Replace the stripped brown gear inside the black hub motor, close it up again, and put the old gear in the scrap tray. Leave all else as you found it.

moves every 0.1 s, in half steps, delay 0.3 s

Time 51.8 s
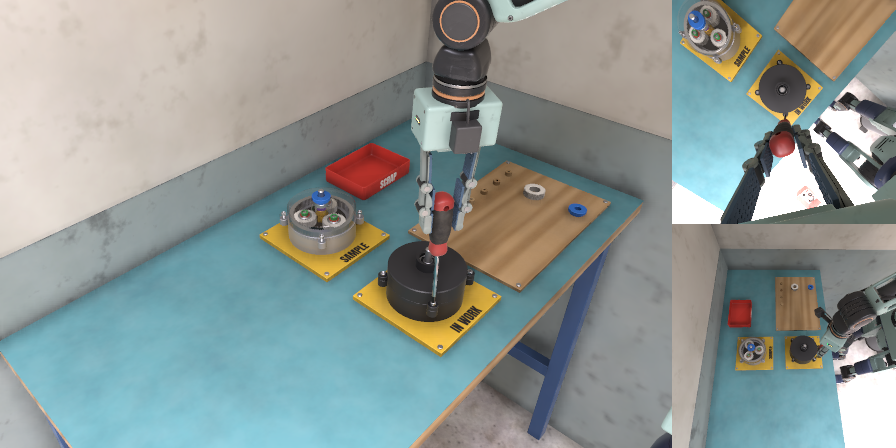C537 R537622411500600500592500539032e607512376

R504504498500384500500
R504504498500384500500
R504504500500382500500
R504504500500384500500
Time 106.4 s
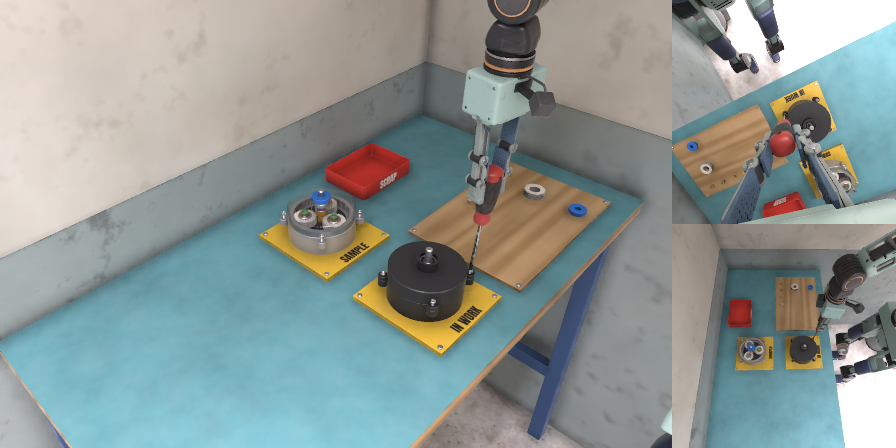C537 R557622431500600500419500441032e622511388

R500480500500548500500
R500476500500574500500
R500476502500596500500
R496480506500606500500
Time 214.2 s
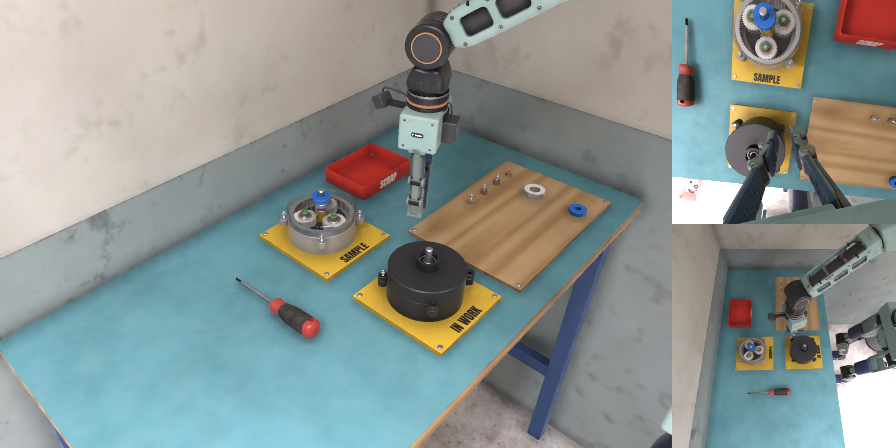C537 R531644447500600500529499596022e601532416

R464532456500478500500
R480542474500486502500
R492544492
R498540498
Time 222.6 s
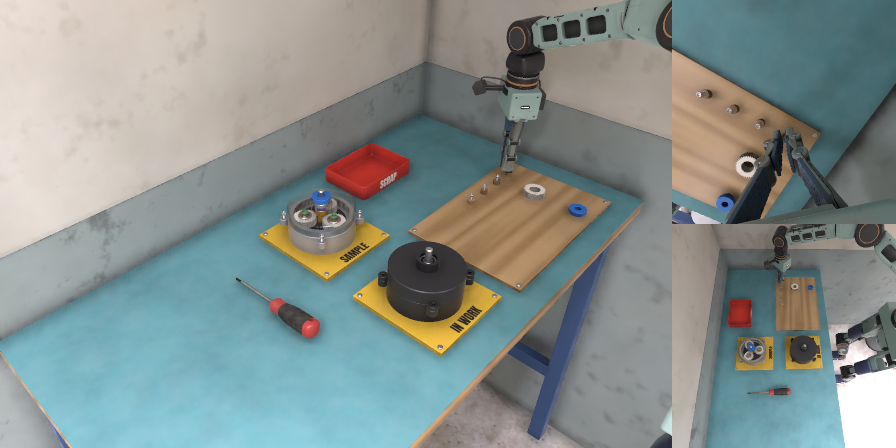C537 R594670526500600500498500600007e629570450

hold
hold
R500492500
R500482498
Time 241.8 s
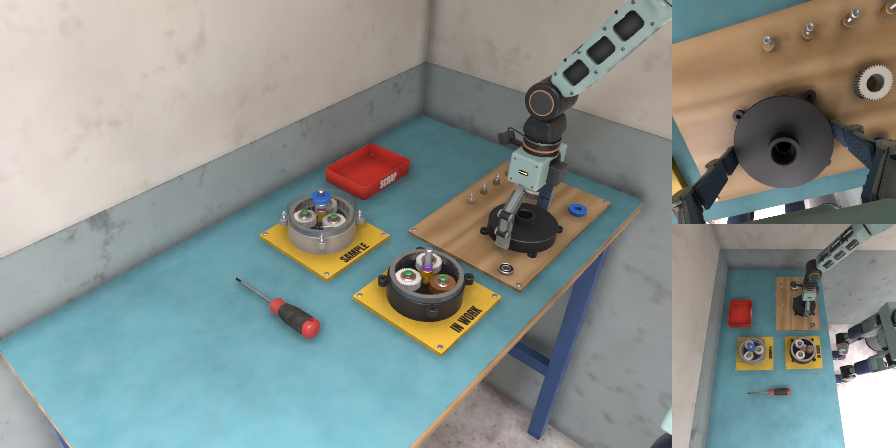C537 R590677474500600500569500572138e626538432

R494422492500500500460
R480422476500500500460
R462438458500500500460
R443458443498500500460
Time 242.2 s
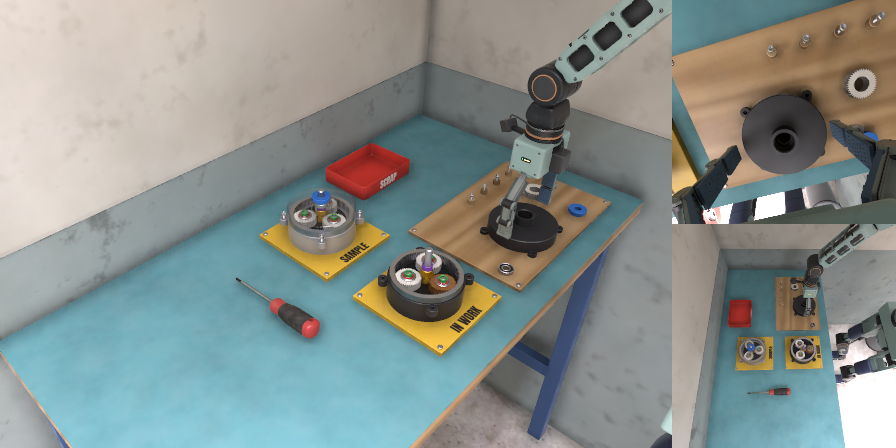C537 R590666473500600500570500572138e628531426

R433466433498500500460
R429472427500500500460
R431472425500502500460
R431472427498502500460
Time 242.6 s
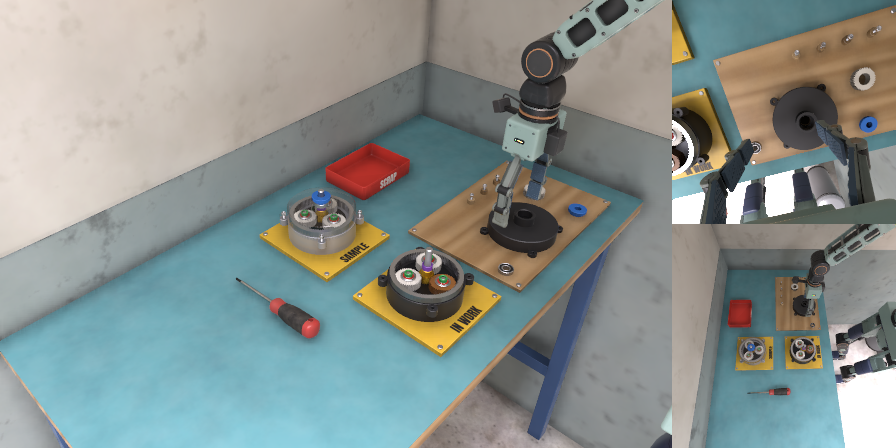C537 R579655462500600500569500572091e624524416

R429472427498500500464
R429474427e478490474
R427476425
R429484427
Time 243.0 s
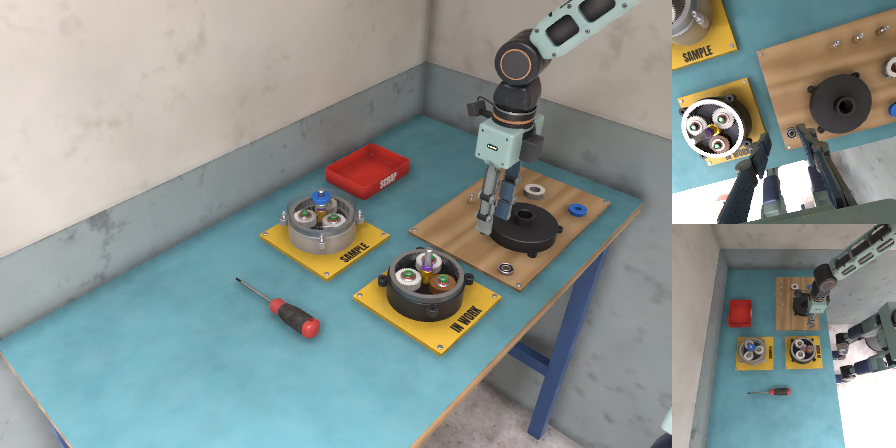C537 R564649446500600500570500571033e617520407

R431496431500502502500
R445516442
R462534460
R480540480498500500500
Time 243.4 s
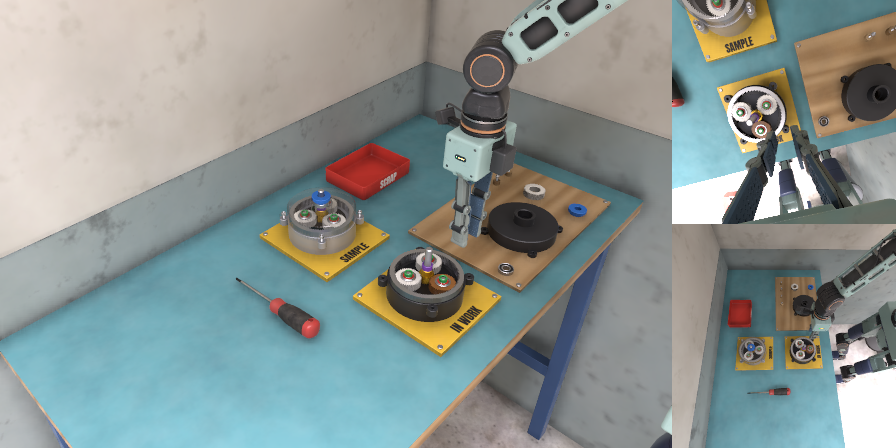C537 R549645430500600500570500571026e611519402

R492532494
R500518498
hold
hold
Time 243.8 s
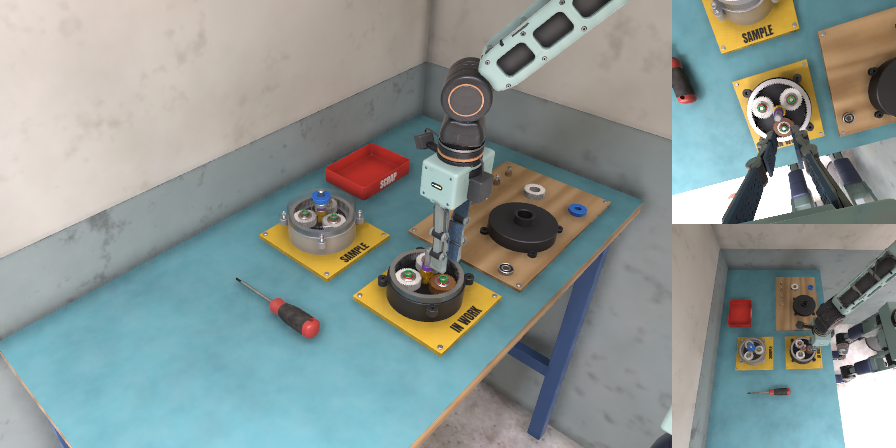C537 R543652424500600500571500571026e605522404

hold
hold
hold
hold
hold
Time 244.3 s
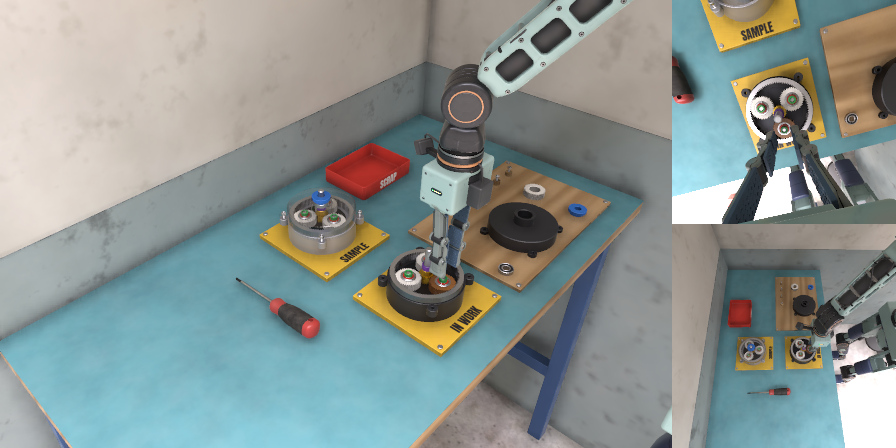C537 R543653424500600500571500571026e604522405

R500502502
R500506502500498500500
R502510500
R502514500
R500518500500498500500
R500520500
R500518500
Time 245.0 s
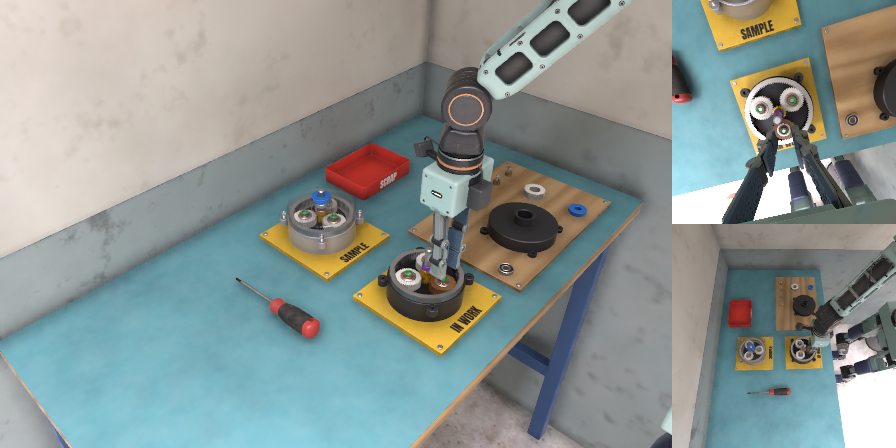C537 R544655424500600500570500571026e604523405

R500514500
R500510500
hold
hold
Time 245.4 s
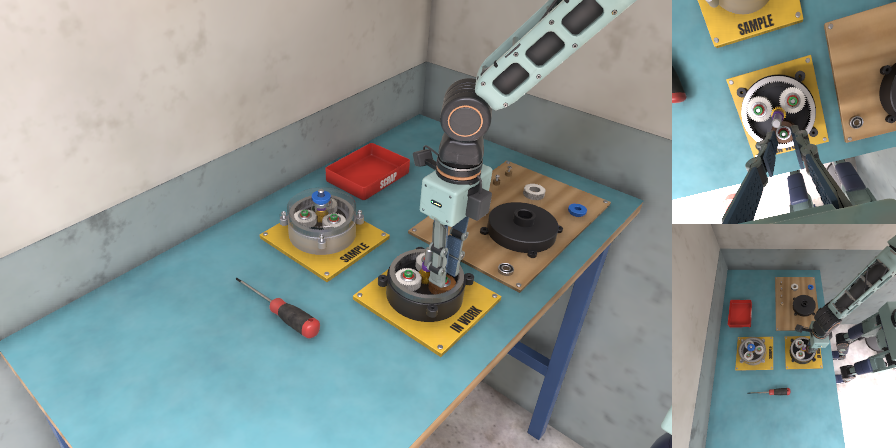C537 R544659424500600500569500572026e602525407

R500500500500500500474
hold
hold
hold
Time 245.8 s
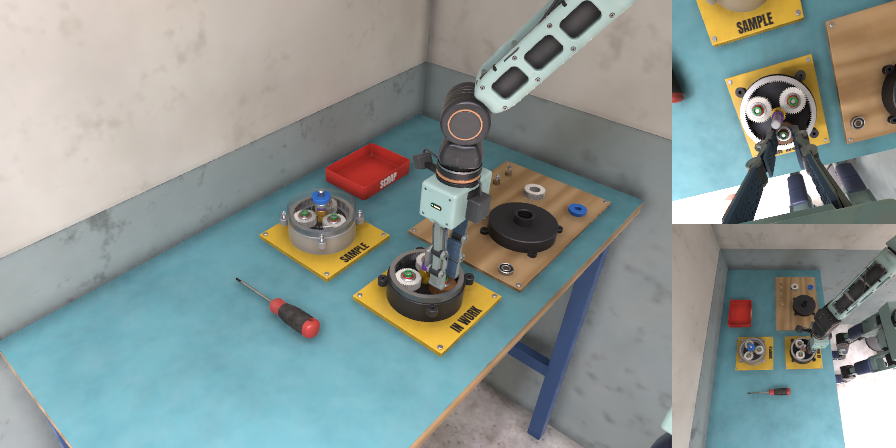C537 R544660424500600500569500572023e601525407

hold
hold
hold
hold
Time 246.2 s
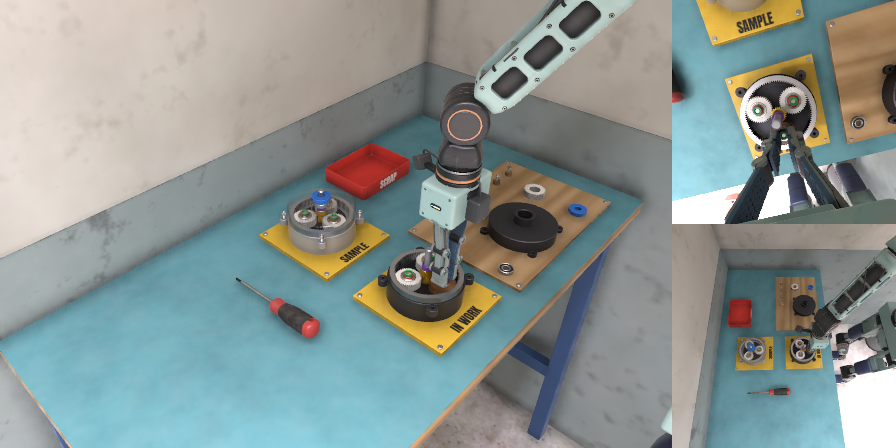C537 R544660424500600500569500572013e601525407

R500496502
R500490500
R500480500
R500464500
R502452502
R504450506
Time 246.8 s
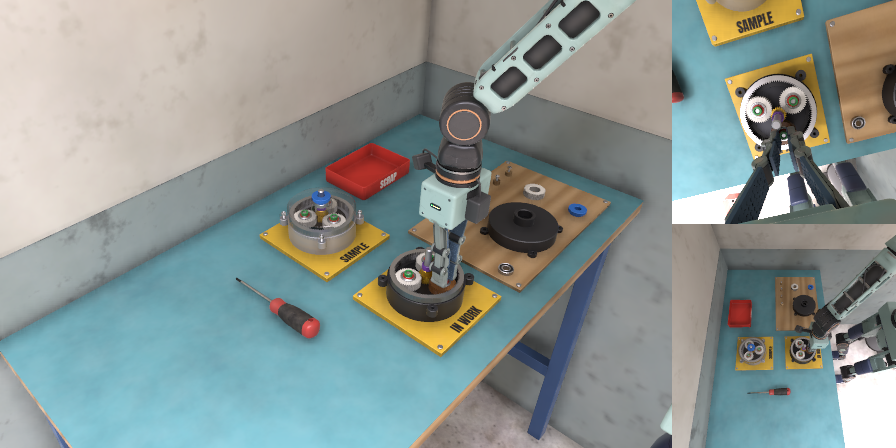C537 R543658424500600499569500572013e602525407

R514450524
R526460546
R539486570e532502522
R547512584e526512538
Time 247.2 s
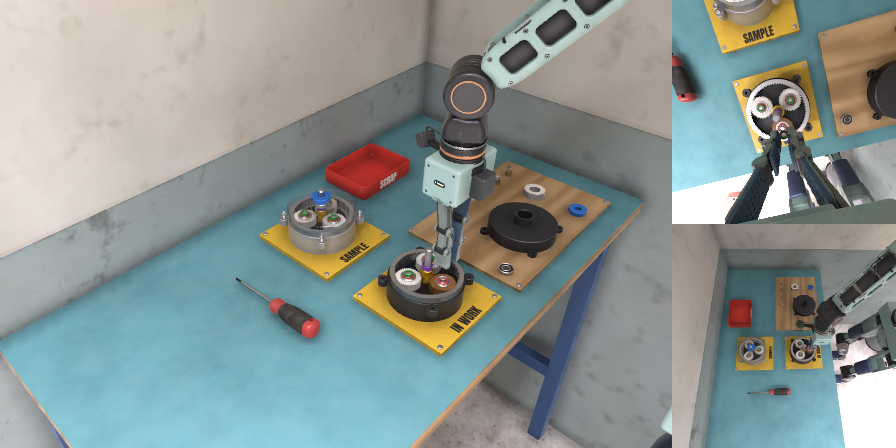C537 R545647426500600500569500572013e608520403

R549536586
R547550582
R541568574
R535578560
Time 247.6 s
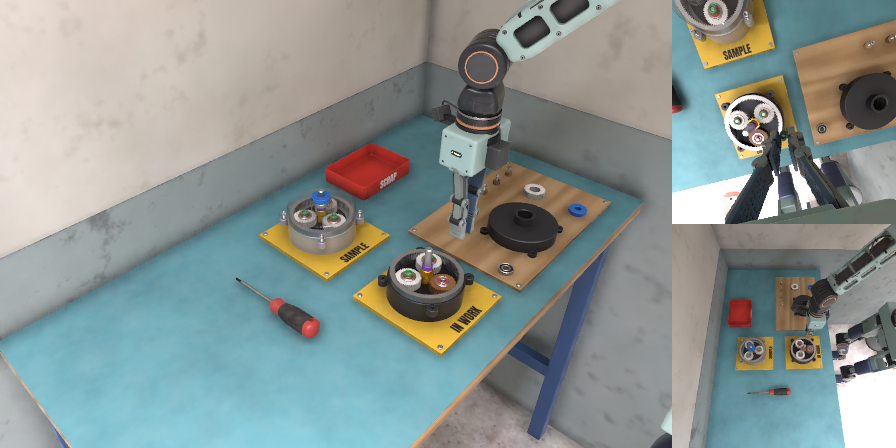C537 R554649443500600499569501572013e613522410

R524580544
R514570526
R506554512
R500536504
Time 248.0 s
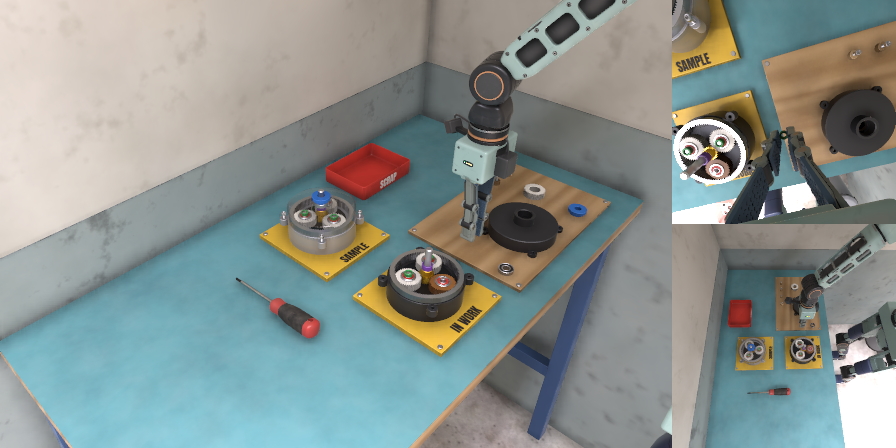C537 R562664456500600499569501572013e612531422

R500522500
R500510498500500500513
hold
hold
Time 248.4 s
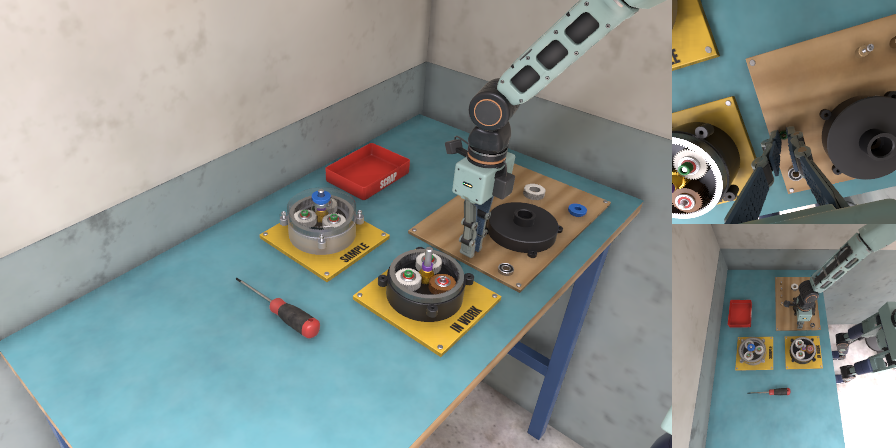C537 R562673458500600500569500572013e609536425

R500504500
hold
hold
R500494500
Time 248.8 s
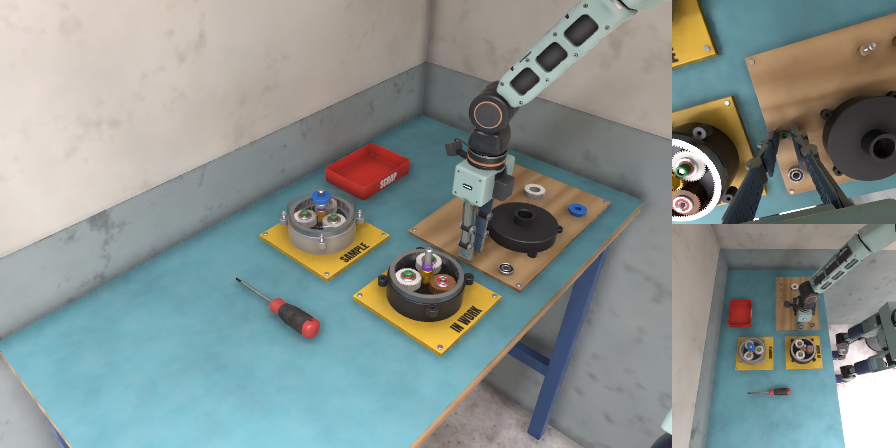C537 R562673457500600499569500572025e609536426

R500482498
R498454496
R496430492502500500520
R490420484e524460462
R480420470
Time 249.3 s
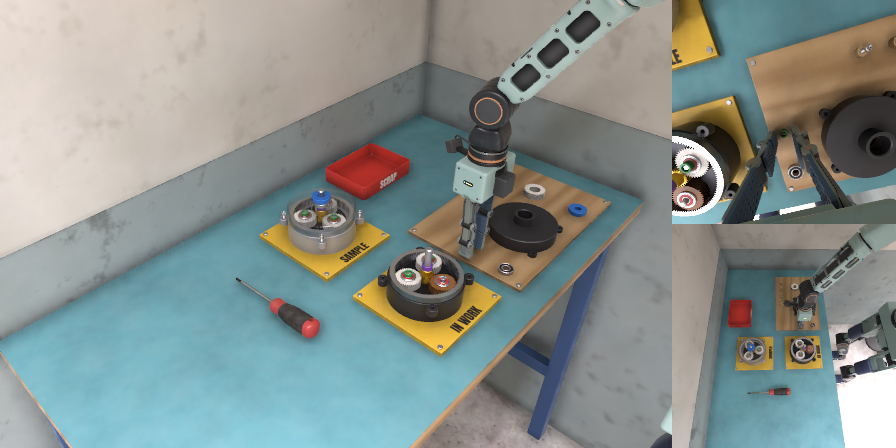C537 R562669457500600499569500572026e611533423

R470428454
R459440438498500500500
R451456426
R449472422
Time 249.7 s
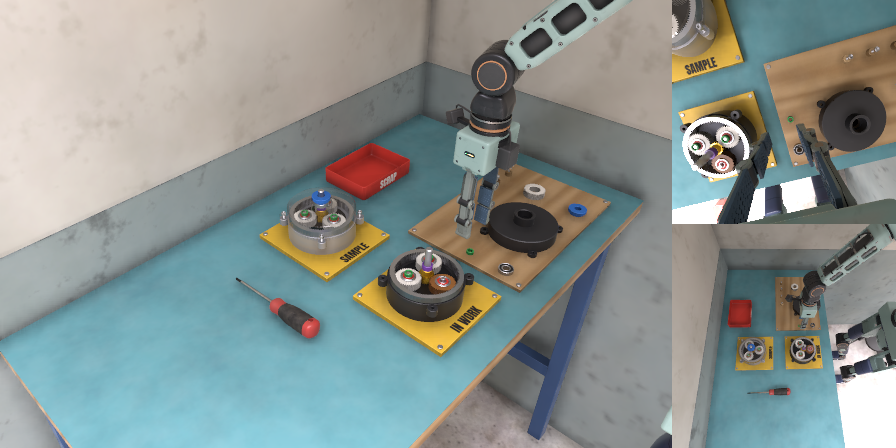C537 R558652451500600501569500572046e614525414

R449490422
R453506426
R461526442
R476544462
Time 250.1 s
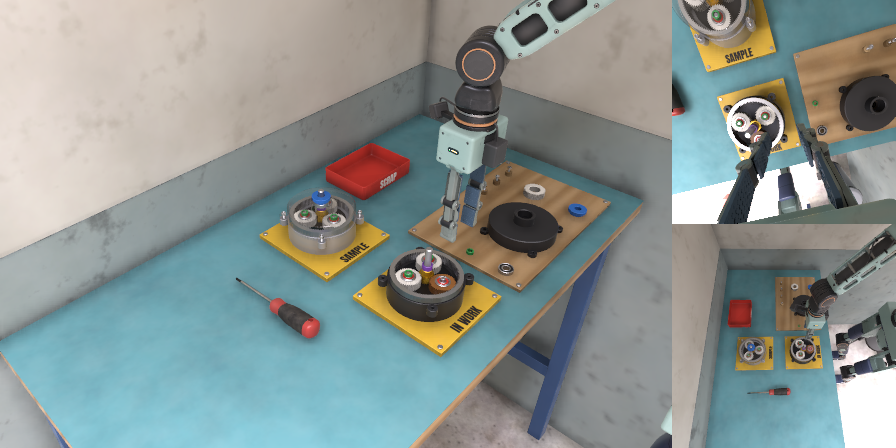C537 R548645435500600500570500572046e611521405

R488546482
R496534496
R500518500
hold
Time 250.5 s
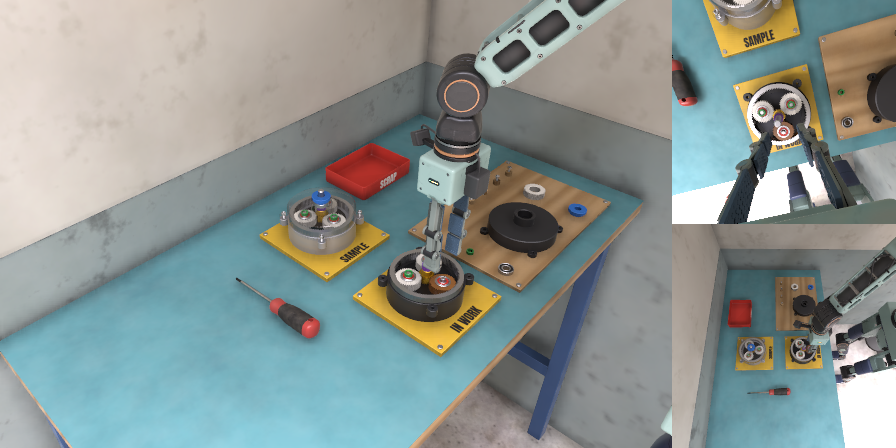C537 R542653426500600500570500572046e604523405

hold
hold
hold
hold
hold
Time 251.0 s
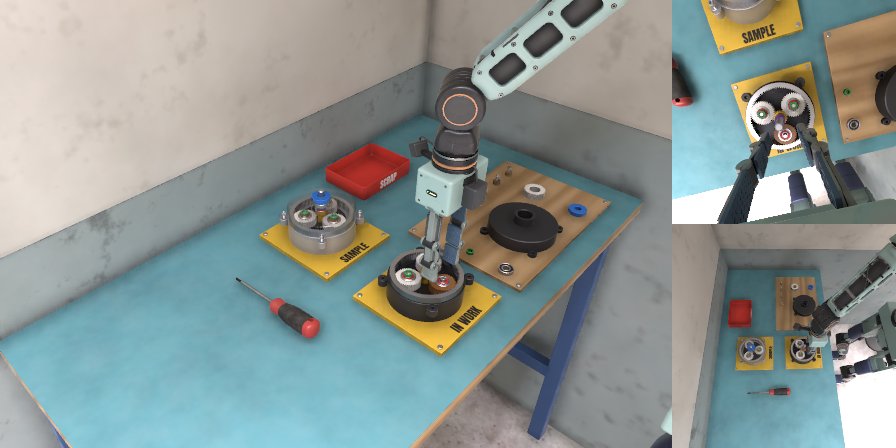C537 R542655426500600500569500572046e603524406

hold
R500502500
R500506500
R500510498
R500512498
R500514500
R500516500
R500518500
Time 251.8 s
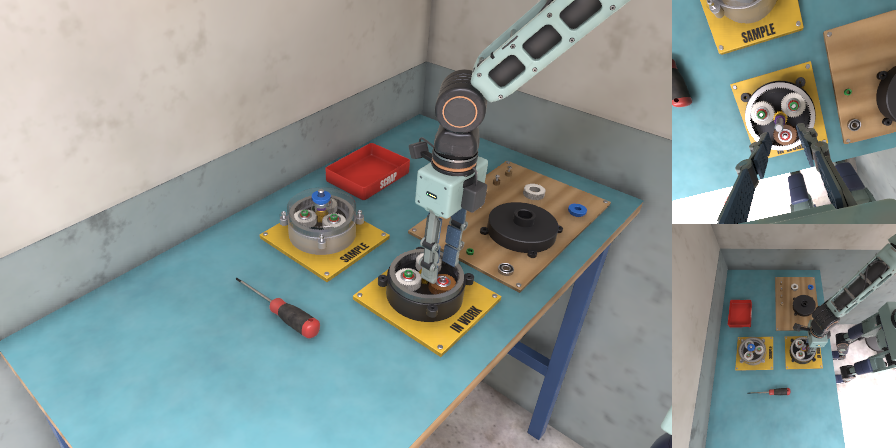C537 R542656425500600500569500572046e602525407

R500518500
R500516500
R500512500
R500508500
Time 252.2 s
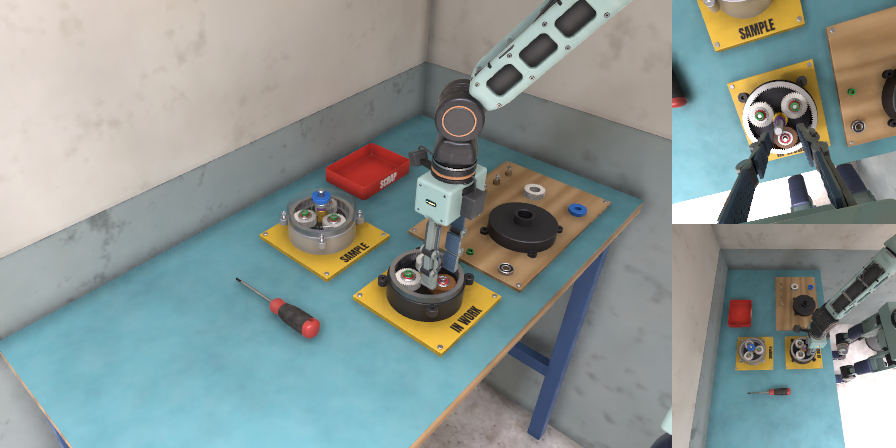C537 R542660425500600500569500572046e600527408

hold
hold
R500500500500500500460
R500500500500500500460
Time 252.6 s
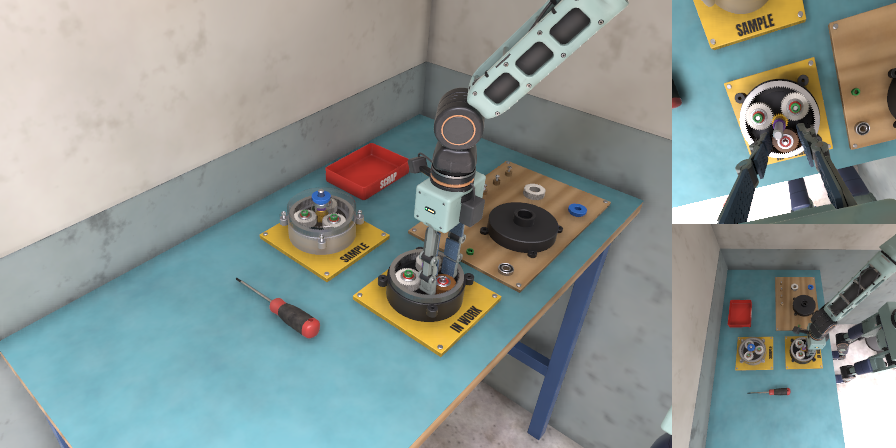C537 R542663425500600500570500572046e599528409

R500500500500500500460
R500500500500500500460
hold
hold
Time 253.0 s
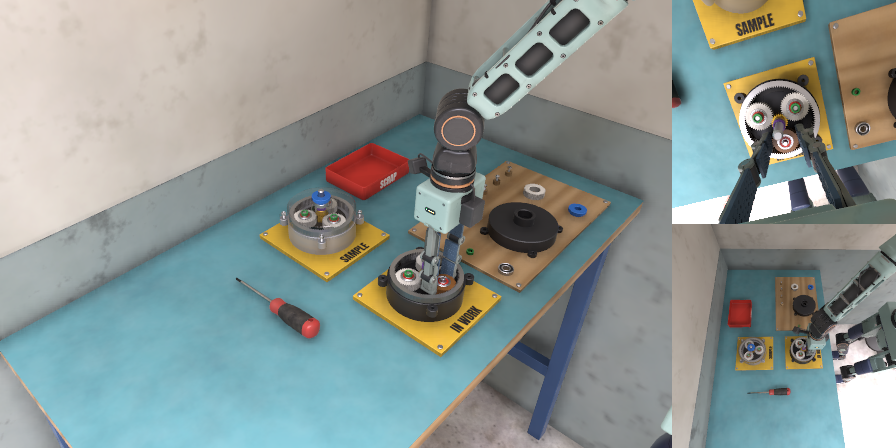C537 R542663425500600500570500572041e599528409

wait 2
R500498500
R500496500e506500504
R500490500e508498504
R500486500
R500482500
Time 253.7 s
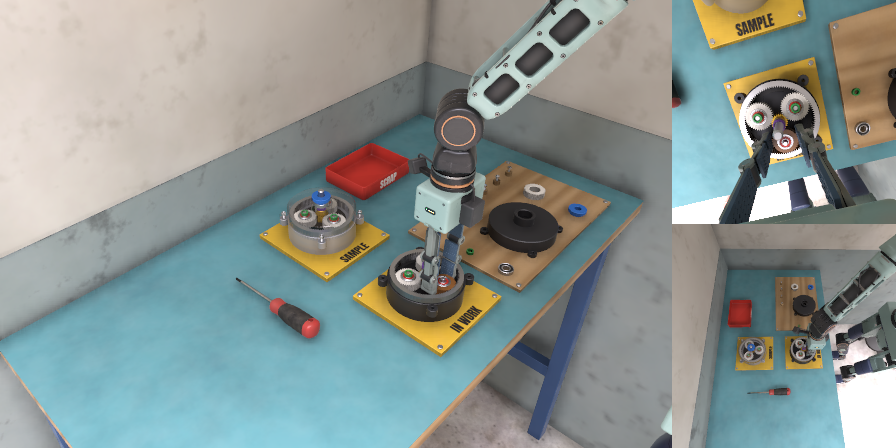C537 R542663425500600500569500572040e600528409

hold
R500480500
hold
hold
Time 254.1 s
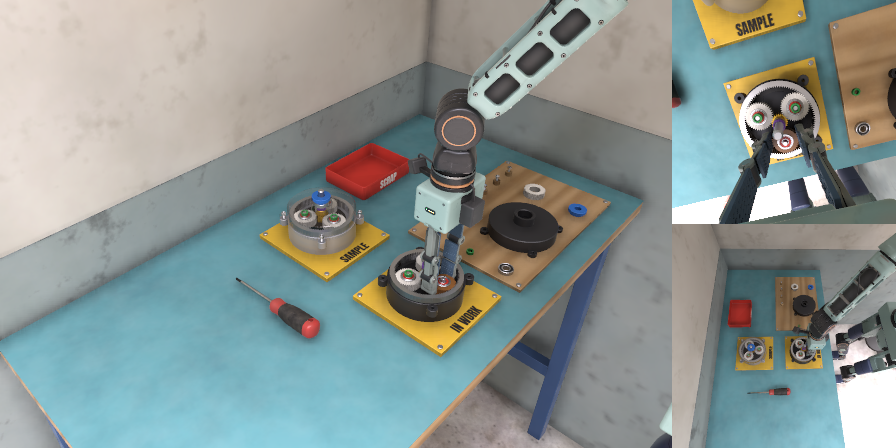C537 R542662425500600500570500572040e600527409

hold
hold
R500482500
R500480500
hold
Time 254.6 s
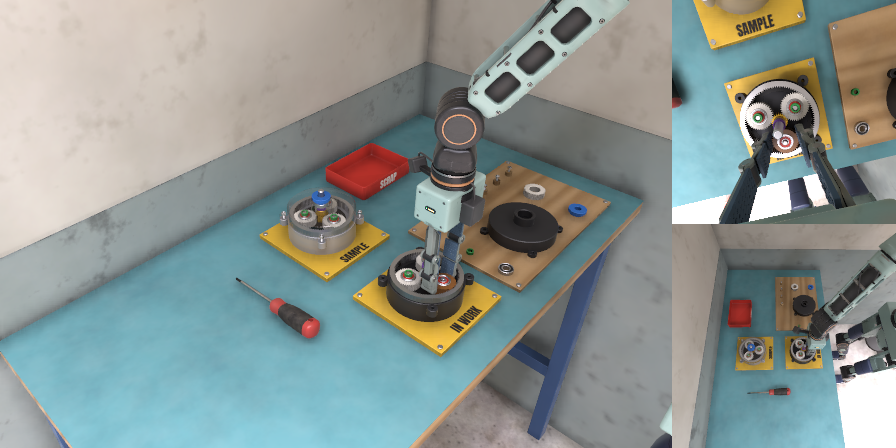C537 R542662425500600500569500572040e600527409

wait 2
R500486500
R500490500
R500496500
R500504500
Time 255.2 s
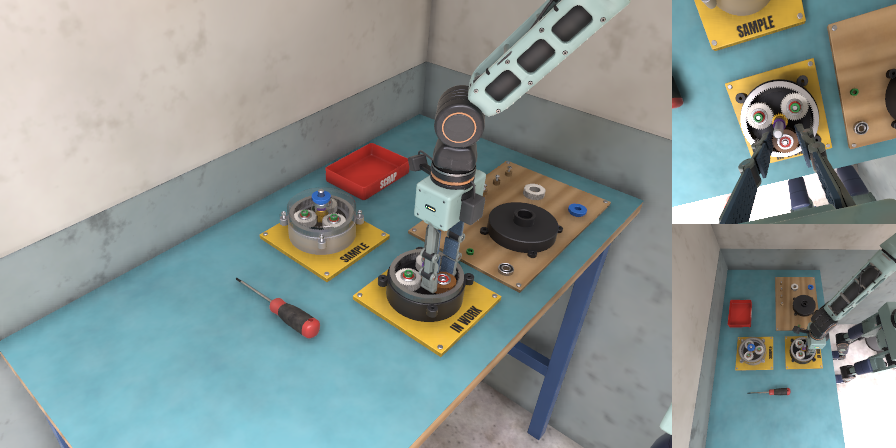C537 R542661426500600500569500572040e601527409

R500506500
R502510500500500500510
R502510500500500500506
hold
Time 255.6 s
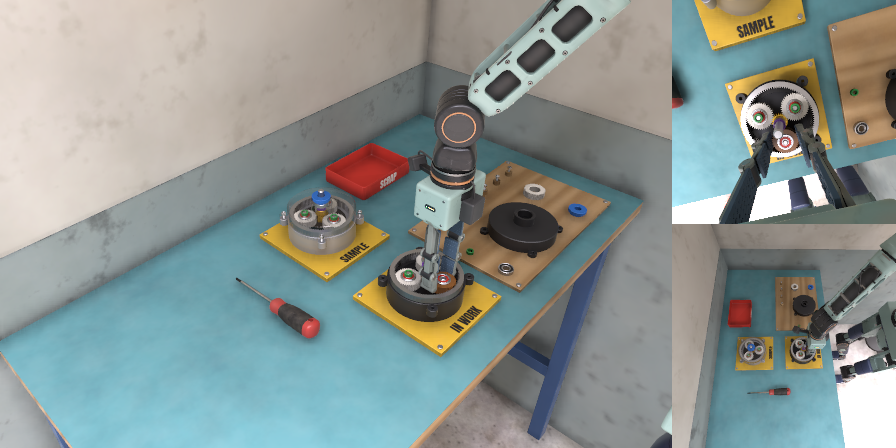C537 R542661426500600500569500572040e600527409

hold
hold
hold
hold
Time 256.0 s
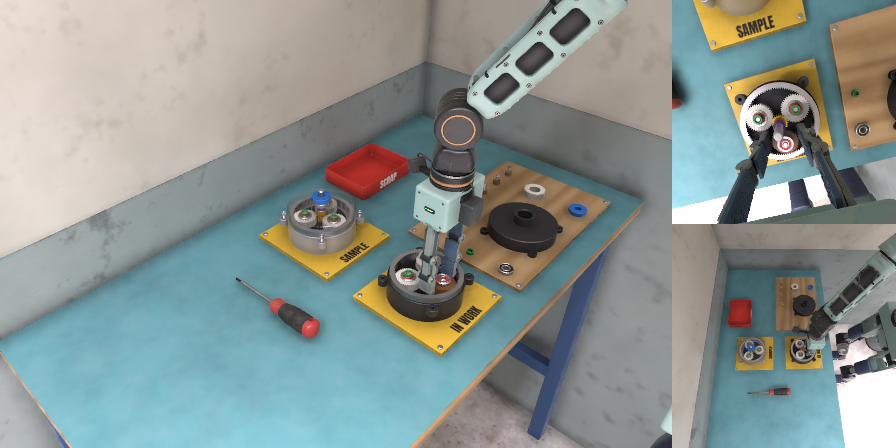C537 R542662426500600500569500572046e600528410

R500496498
R502492498
R504488496
R506488494
R506490492
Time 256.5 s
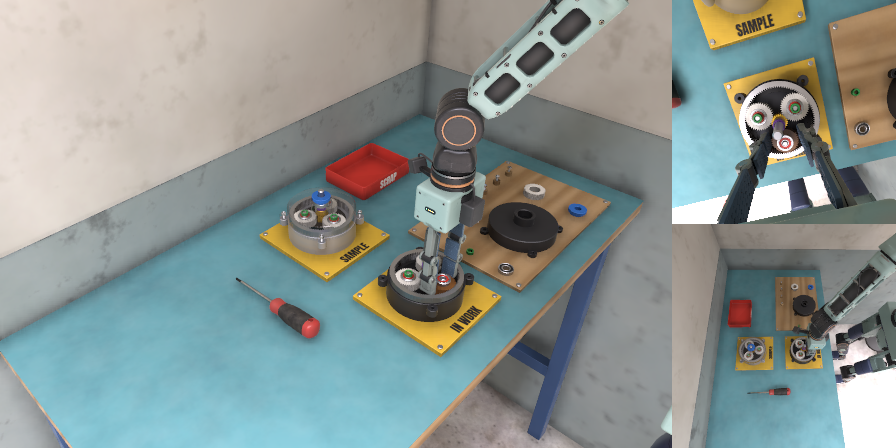C537 R542662425500600500569500572046e600527409

R506496494
R504500498
R502500500
hold
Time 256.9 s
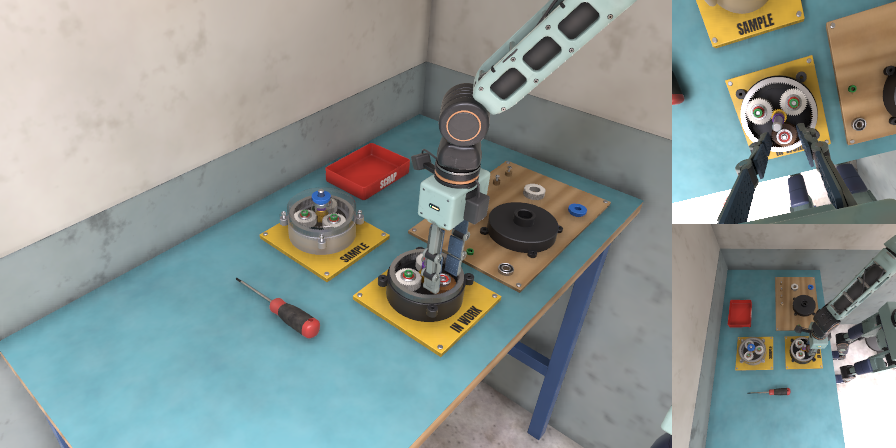C537 R543660424500600500569500572046e602526408

R500500500500500500460
R500500500500500500460
R500500500500500500460
R500500500500500500461
hold
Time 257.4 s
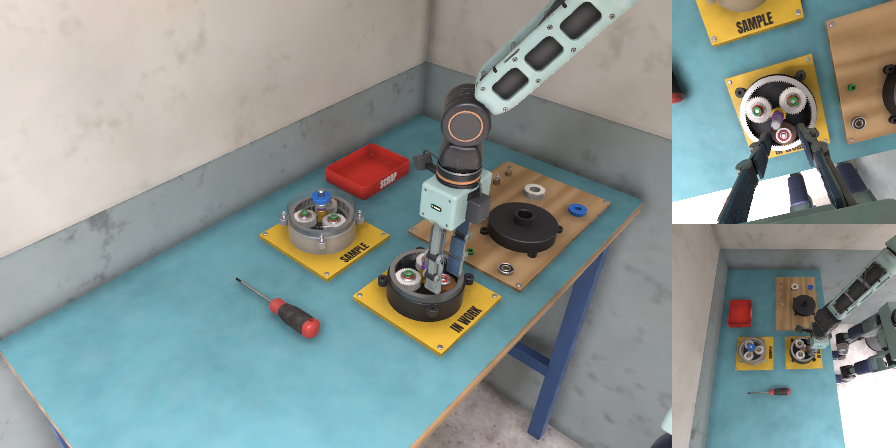C537 R544660424500600500569500572040e602526408

hold
hold
hold
hold
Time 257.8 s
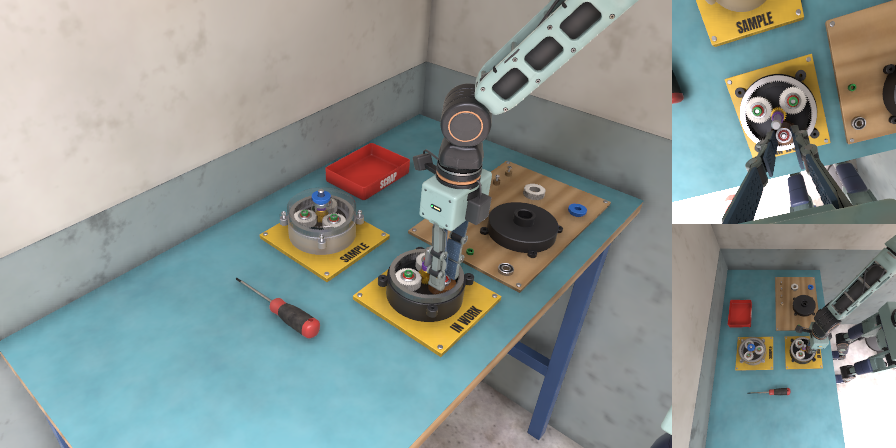C537 R544660424500600500569500572025e602526408

hold
R500496500
R500492500
R500482500
R500470500
R500452500
R500438500
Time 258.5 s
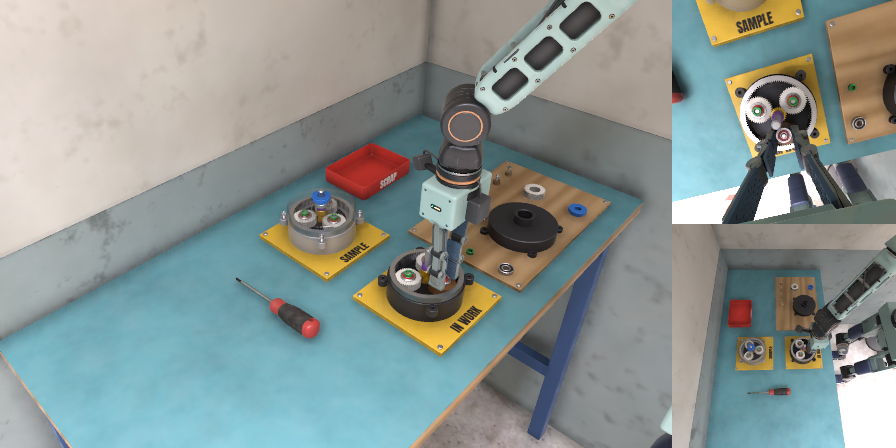C537 R544660424500600500569500572025e602525407

R502434506
R506448514
R512460540
R517472562
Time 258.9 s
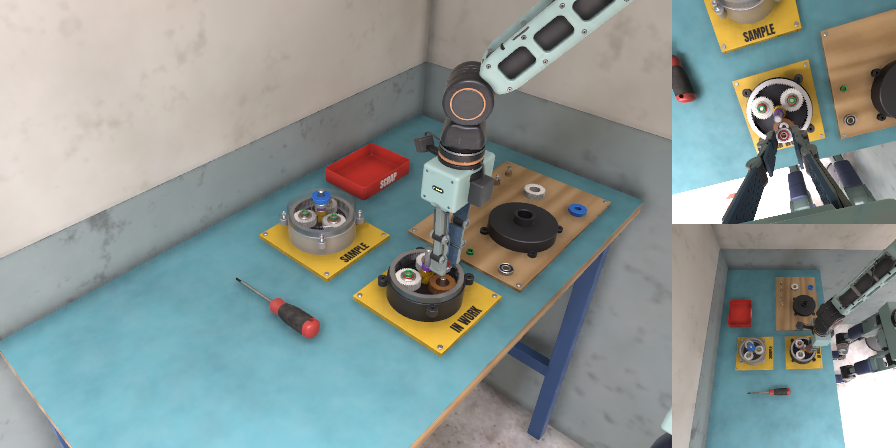C537 R543649424499600501569500572025e607521403

R521492582
R523510594
R523526596e507532556
R523536594
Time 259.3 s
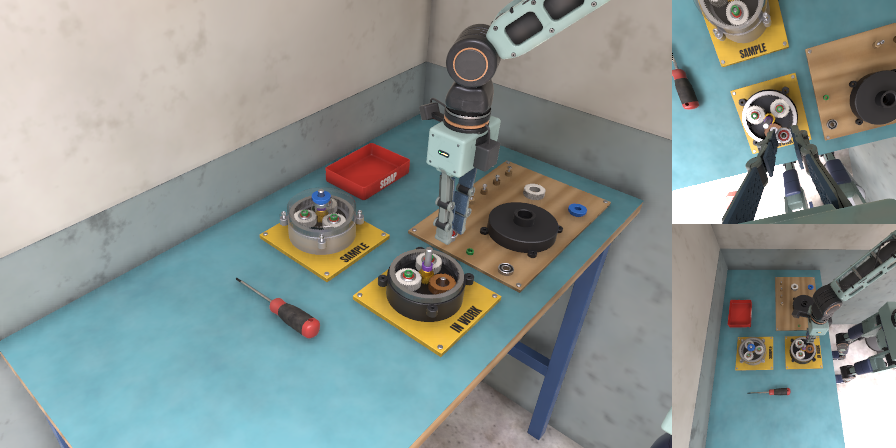C537 R547643437500600500569500572025e611521406

R523542592
R523542592
R521542592
R523544594
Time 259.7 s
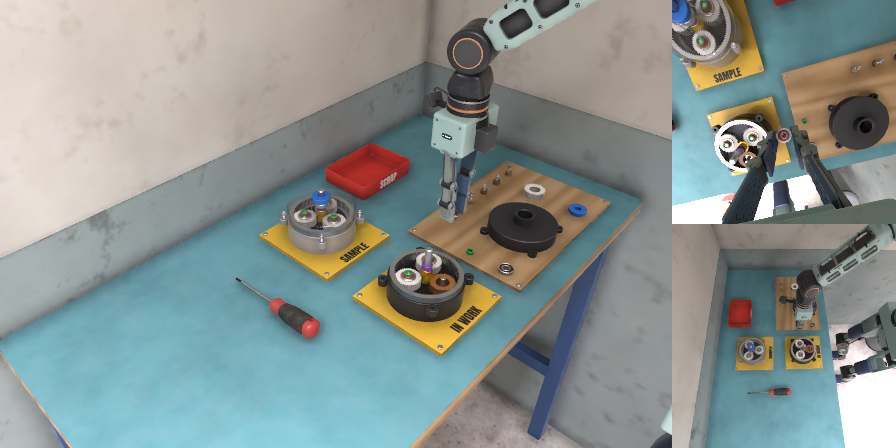C537 R552650458500600499570501572025e612529418

R521544588
R519546578
R513546558
R508546536
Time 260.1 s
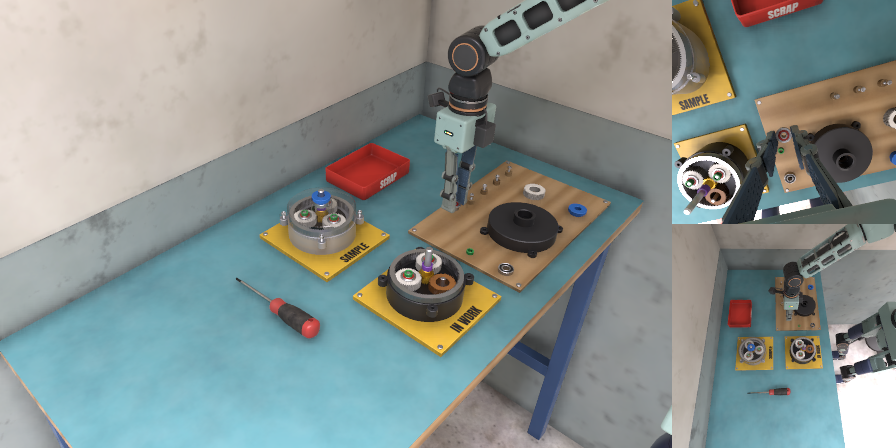C537 R556659478500600499570501572025e611540430

R504540516
R500530504
R498516500
R500508498500500500512
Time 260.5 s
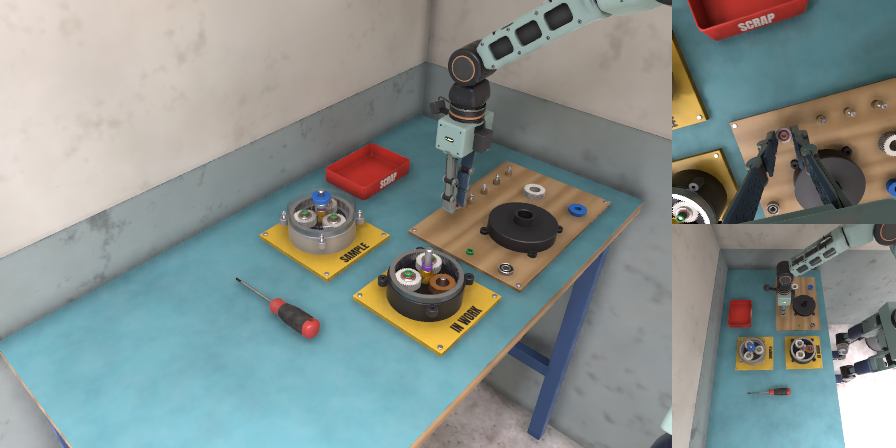C537 R559669487500600499570501572025e610549436

R500504500
R500502500
hold
hold
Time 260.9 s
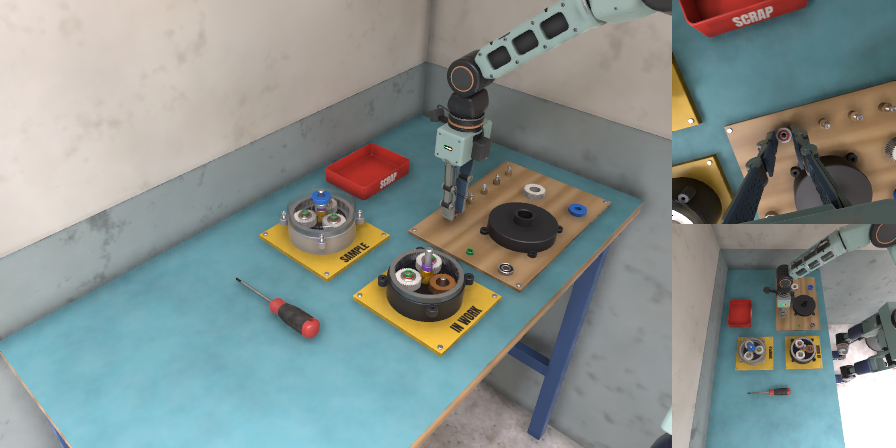C537 R559672486500600500569500572032e610550437

hold
R500490500
R500478496
R496460480
R490450462500500500509
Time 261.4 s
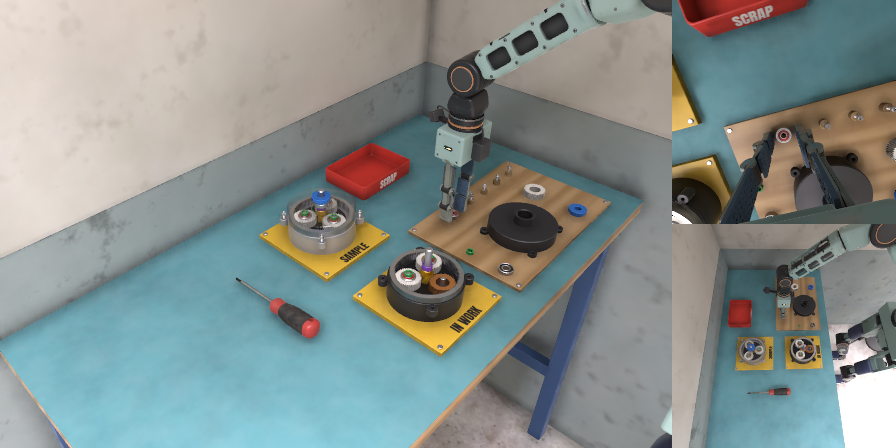C537 R559672486500600500570500572037e610549437

R481448438e504450464
R477454418e502448456
R475456410e498448450
R473456406e498452446
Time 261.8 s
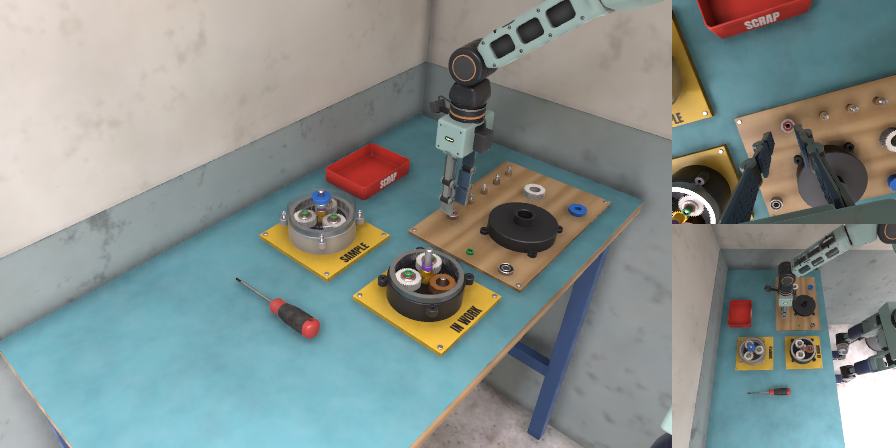C537 R557663481499600500570500572042e611541431

R473456404e498454446
R475456404
R475462406
R473470402
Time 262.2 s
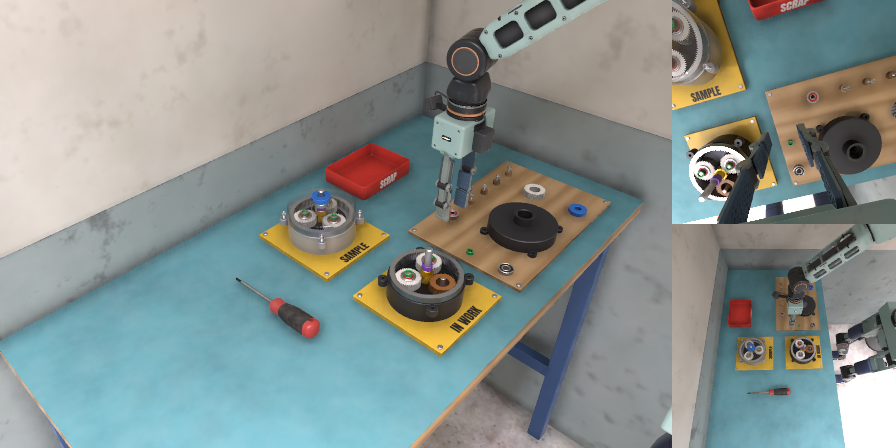C537 R552653461499600501570500572046e611529419

R473484404
R473500406
R479524426
R486542452
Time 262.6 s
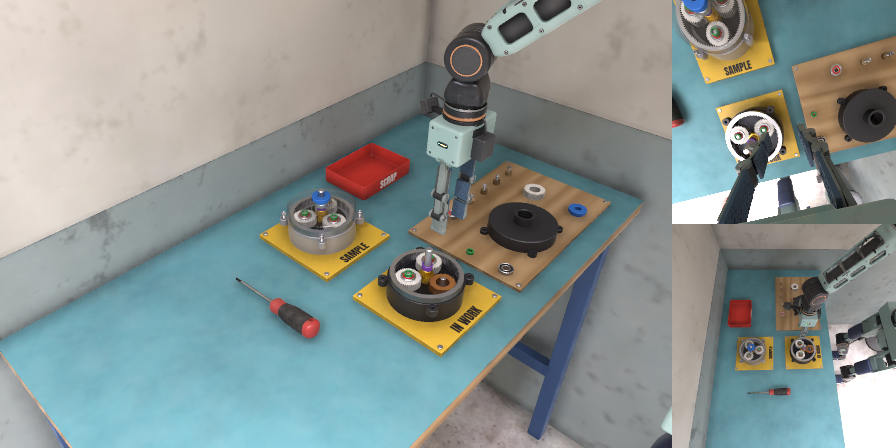C537 R546645440500600501570500572046e609522407

R494546476
R498536492
R500520500
hold
